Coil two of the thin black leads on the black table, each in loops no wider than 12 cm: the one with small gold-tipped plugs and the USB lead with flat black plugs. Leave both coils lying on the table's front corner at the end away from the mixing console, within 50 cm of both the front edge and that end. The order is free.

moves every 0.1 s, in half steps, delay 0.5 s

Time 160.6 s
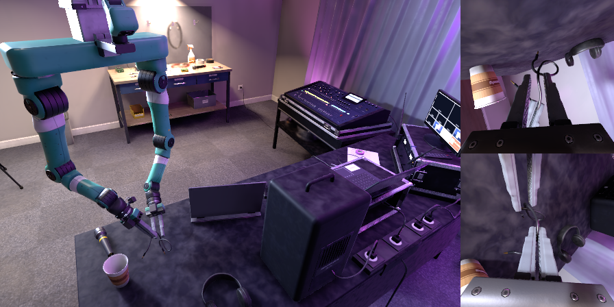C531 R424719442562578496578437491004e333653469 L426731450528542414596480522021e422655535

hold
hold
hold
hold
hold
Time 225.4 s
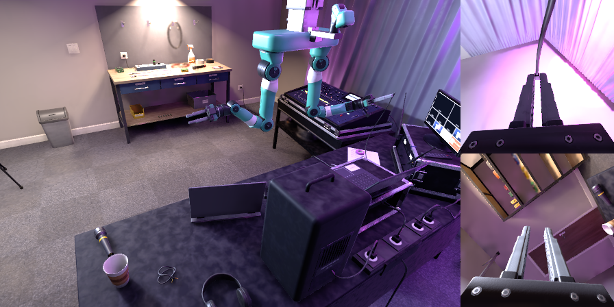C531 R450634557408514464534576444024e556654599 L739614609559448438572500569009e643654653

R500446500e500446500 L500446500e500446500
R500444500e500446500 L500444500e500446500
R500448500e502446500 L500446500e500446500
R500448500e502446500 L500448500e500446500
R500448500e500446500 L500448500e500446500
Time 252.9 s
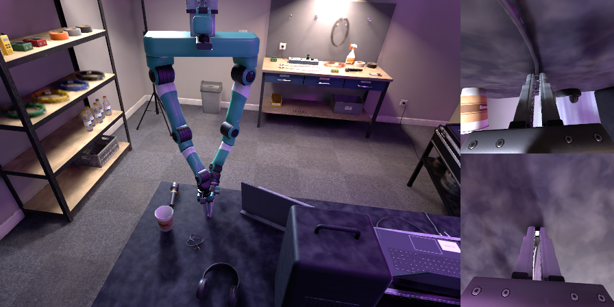C534 R481773500510599488402512513008e446670540 L481772504490564424599500486009e507677568

R500500500486508499500 L518504577503496501500
R500500500486508499500 L518502577503496501500
R500498500487508501500 L516502578504496500500
R500500500485508502500 L517502593502496499500
R500500500484510500500 L520502603502494499500
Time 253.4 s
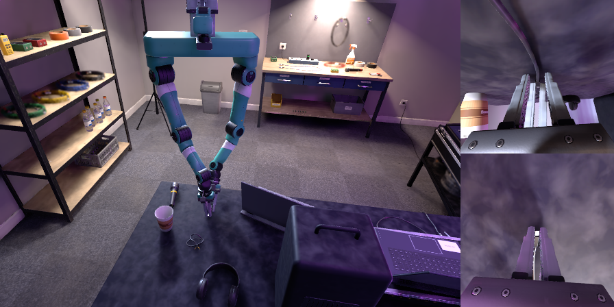C534 R481773500509598484402512515008e444672544 L483773512491571430599500487026e516679577

L520502590
R500500500495506498500 L514502563
L509502534
hold
hold
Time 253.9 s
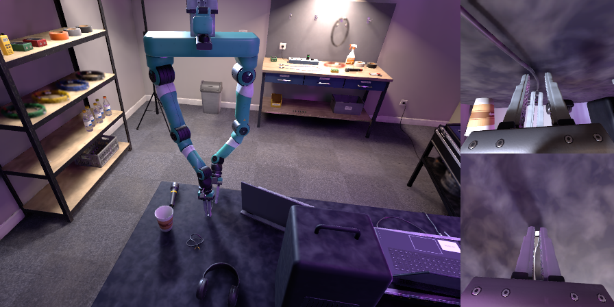C534 R481773499508596474403513519008e443674549 L486774529493572431600500490026e524679580

R501500502498500501500 L502502503502498499475
hold
hold
L503502501500500500500
hold
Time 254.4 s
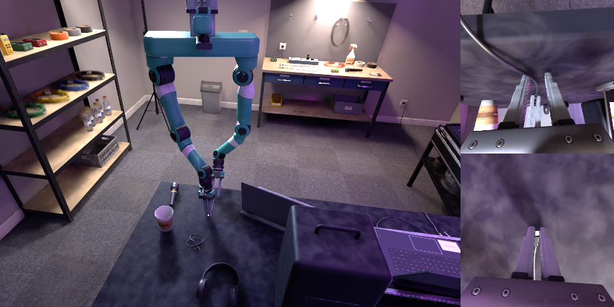C534 R481773499508595470404515522008e442674550 L488774539494572430600500492026e525679580

hold
R500500500502502499500 L503500498
R502498499511510496500 L505494497
R502496499523520492500 L509486495
R501496497531528490500 L509482495500502500500
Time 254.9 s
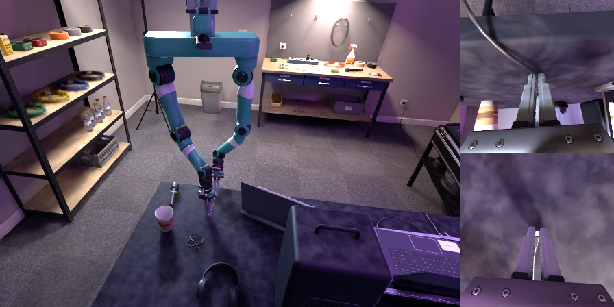C534 R481773500507595469403515522008e442674550 L488774540495572431600500492004e525679580

R499498498534536488500 L510482494
R500498500528564484500 L518486488498504501500
R500498500521596484500 L526490481
R500500500516622484500 L528492473496504500500
R500500500514632483500 L527494467496504500500
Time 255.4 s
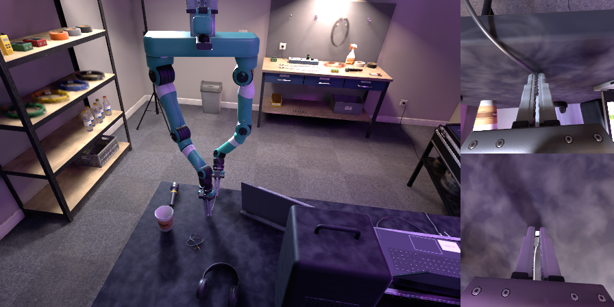C534 R481772500508597476406515529008e443673546 L489772540495572431600500492004e528679579

R499500498514634483500 L519496460496506500500
R500500500514634483500 L512496457
R500500500514636483500 L504498457497506502500
R502500499514636483500 L497498454
R500500500514636483500 L493500454496504500500
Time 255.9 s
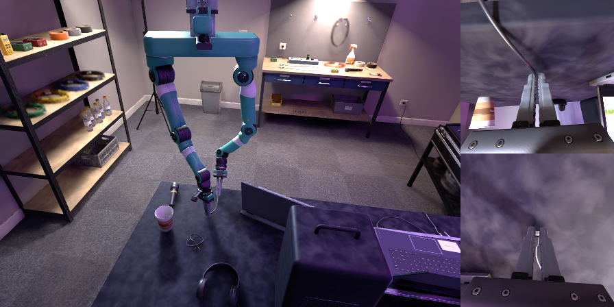C534 R481772500510599488440516579008e445671542 L494770536493571430600500490004e535678580

R500500500514636483500 L488500454
R499500498514636483500 L482500455
R501500497514636483500 L478500457497500499500
R501498497514636483500 L471500461
R501498497514636483500 L470500466497500502500
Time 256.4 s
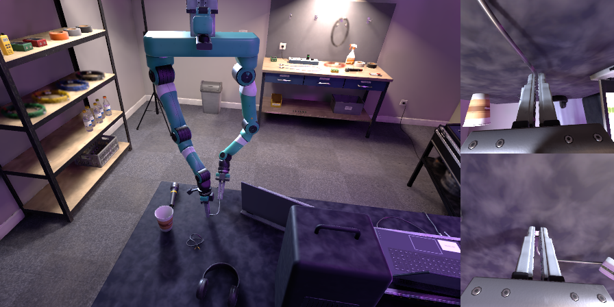C534 R481772500510599488533508594008e445671542 L495769527490569429599500487004e534678585

R500500500514636483500 L476500472497500502500
R500500500514636483500 L484500475
R502500499514636483500 L493500474497500499500
R501500497514636483500 L494500473
R499500498513636482500 L494500473497500499500
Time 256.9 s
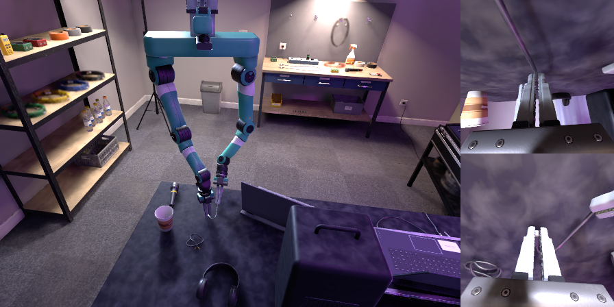C534 R481772500510599488596494526008e445671542 L491769518490568427599500486004e527679584

R499500498514636483500 L493502474497500502500
R498500501514636483500 L489502476497500502500
R500500500514630483500 L486502478
R500500500509592488500
R500500500505552493500 L493500492
